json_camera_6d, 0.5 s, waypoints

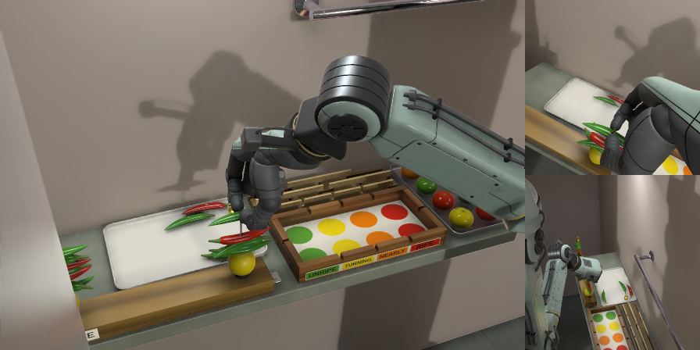R -27 60 733, -25 87 43, -38 -50 78, 1, tips 22 42 128, 24 70 131, 8 54 76, -13 51 68. Camera 1296, 1 -82 -57
{"arm": {"position": [-0.027, 0.060, 0.733], "rotation": [-0.893, -0.029, -0.450, -0.377, -0.499, 0.780], "gripper": 0.001, "thumb": [0.022, 0.042, 0.128], "index": [0.024, 0.070, 0.131], "middle": [0.008, 0.054, 0.076], "ring": [-0.013, 0.051, 0.068]}}

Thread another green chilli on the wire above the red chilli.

{"arm": {"position": [-0.027, 0.085, 0.750], "rotation": [-0.893, -0.029, -0.450, -0.377, -0.499, 0.780], "gripper": 0.000, "thumb": [0.023, 0.048, 0.126], "index": [0.025, 0.065, 0.128], "middle": [0.008, 0.054, 0.076], "ring": [-0.013, 0.052, 0.068]}}
